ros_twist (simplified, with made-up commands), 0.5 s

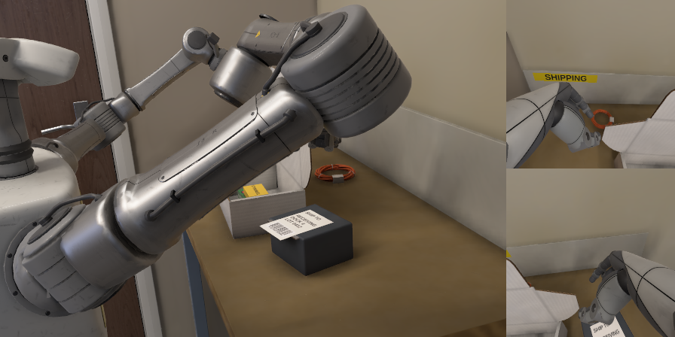R 565 -48 213, 36 50 -79, 82 -57 0, 36, tips 13 15 134, 17 87 136, 7 47 80, -11 43 71. L 690 363 213, 1 -61 -79, -100 -2 0, 18, tips 15 -27 134, 17 -75 135, 7 -47 80, -11 -43 71. Base. Camera 14 -867 506, 43 84 -32, 87 -48 -9

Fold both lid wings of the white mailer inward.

right_twist: {linear: {x: 0.009, y: -0.016, z: -0.003}, angular: {x: 0.00, y: 0.00, z: -0.02}}
right_gripper: {position: 0.035}
right_thumb: {thumb_x: 0.000, thumb_y: 0.000, thumb_z: 0.000}
right_index: {index_x: 0.000, index_y: 0.000, index_z: 0.000}
right_middle: {middle_x: 0.000, middle_y: 0.000, middle_z: 0.000}
right_ring: {ring_x: 0.000, ring_y: 0.000, ring_z: 0.000}
left_twist: {linear: {x: 0.019, y: -0.020, z: 0.000}, angular: {x: 0.00, y: 0.00, z: -0.02}}
left_gripper: {position: 0.018}
left_thumb: {thumb_x: 0.000, thumb_y: 0.000, thumb_z: 0.000}
left_index: {index_x: 0.000, index_y: 0.000, index_z: 0.000}
left_middle: {middle_x: 0.000, middle_y: 0.000, middle_z: 0.000}
left_ring: {ring_x: 0.000, ring_y: 0.000, ring_z: 0.000}
cmd_vel: {linear: {x: -0.005, y: 0.001}, angular: {z: 0.015}}
